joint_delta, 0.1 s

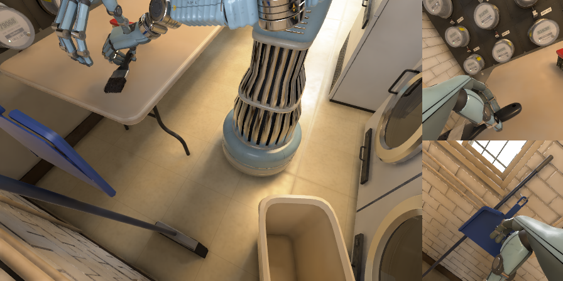R joints 32 87 -2 125 64 -72 47, 543 -298 973, 0 0 -100, 100 0 0, 108, tips 16 23 126, 25 155 127, 7 155 127, -11 156 122, -28 156 103. L joints 98 -7 -86 69 48 -28 59, 391 -438 810, -15 -18 -97, -41 91 -10, 19, tips 17 -72 128, 25 -107 127, 7 -109 127, -11 -108 123, -28 -106 106. Torso joints 278. Camera 839 119 1218, -51 -29 -81, -44 90 -4

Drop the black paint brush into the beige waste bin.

R501500499500499500500500 L510515491519503503514485t501484494i499512497m500506498r500502499l500499500
